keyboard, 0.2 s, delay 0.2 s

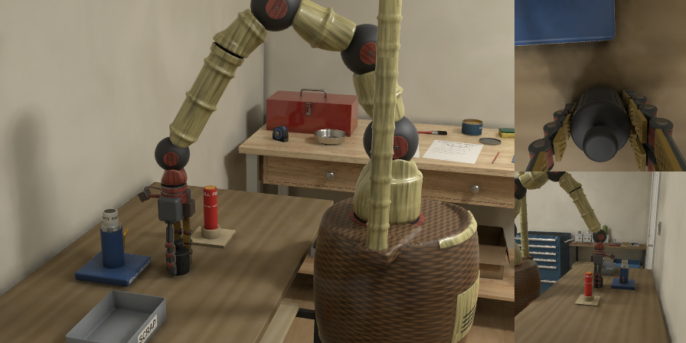R -196 751 1565, 1 100 0, 28 -1 96, 54. Camera 1628, 0 31 95, 100 0 0

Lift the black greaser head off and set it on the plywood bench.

> a1 z18
